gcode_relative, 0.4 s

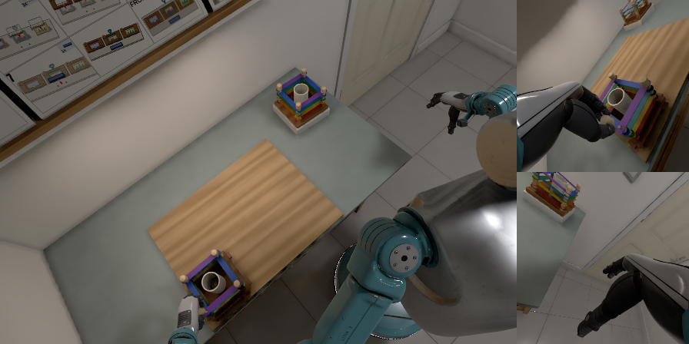R 414 -227 169, 0 0 -100, 100 0 0, 96, tips 15 -12 123, 21 106 124, 4 106 125. L 97 704 167, 4 -1 -100, -100 3 -4, 16, tips 14 -30 124, 21 -61 125, 4 -61 125. Base. Camera -4 452 1070, 45 -4 -89, -31 -94 -12

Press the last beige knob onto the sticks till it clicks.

T2 G91 G1 X0.3 Y0.5 Z-1.2 A-0.1 B0.3 C0.2 S1.0
